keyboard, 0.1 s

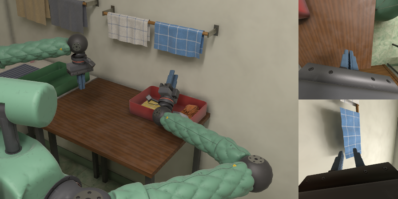R 122 653 1420, 25 -60 76, -44 -77 -46, 30. L -304 722 1430, 0 100 -1, -81 0 -59, 2. Camera 903, 1 48 88, 100 -2 0

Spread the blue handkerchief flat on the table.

R> d10 f2 s12 i2 e1 j2 L> z4
